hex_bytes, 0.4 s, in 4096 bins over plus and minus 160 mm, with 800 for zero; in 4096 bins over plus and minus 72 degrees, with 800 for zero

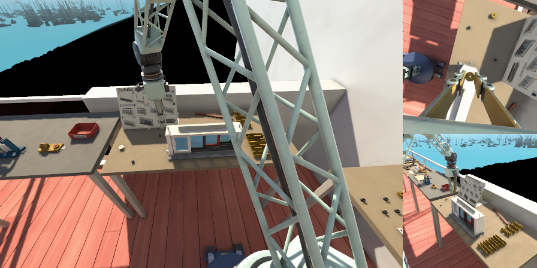R -208 521 651, 0 100 0, -22 0 98, 28. Base. Camera 783, 0 69 72, 100 0 0

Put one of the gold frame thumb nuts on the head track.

763800844800800800FFF800800800
